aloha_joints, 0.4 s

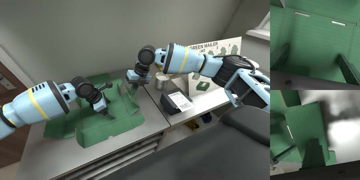R joints 100 44 -82 97 97 -77 51, 505 -163 991, -1 33 -94, 1 -94 -33, 0. L joints 96 17 -91 85 88 -64 -23, 500 -29 917, 1 -38 -93, -100 -2 0, 100. Torso joints 470. Base. Head -22 45. Camera 145 -30 1392, 66 -27 -71, -38 -93 0
[1.682, 0.299, -1.582, 1.480, 1.531, -1.125, -0.405, 0.91, 1.743, 0.761, -1.439, 1.694, 1.687, -1.350, 0.896, 0.00, 0.470, 0.000, 0.000, 0.000, -0.385, 0.786]

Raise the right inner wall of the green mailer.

[1.668, 0.292, -1.594, 1.467, 1.522, -1.117, -0.411, 0.91, 1.766, 0.843, -1.486, 1.696, 1.584, -1.475, 0.826, 0.00, 0.469, 0.000, 0.000, 0.000, -0.386, 0.786]
